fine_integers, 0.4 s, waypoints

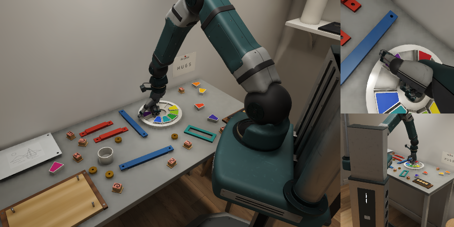R 457 -185 10, -47 37 -80, 63 -50 -60, 0, tips 88 70 79, 22 42 61, 6 40 64. Base. Camera 105 580 672, 29 -75 -60, -92 -38 3
45678,-18463,990,-22856,-11065,3667,0,8795,7010,7890,2245,4196,6082,598,4016,6373,0,0,0

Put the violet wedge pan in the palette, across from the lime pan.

45704,-18228,3292,-22847,-11069,3674,0,8780,7067,7898,2242,4209,6093,601,4014,6372,20,0,2
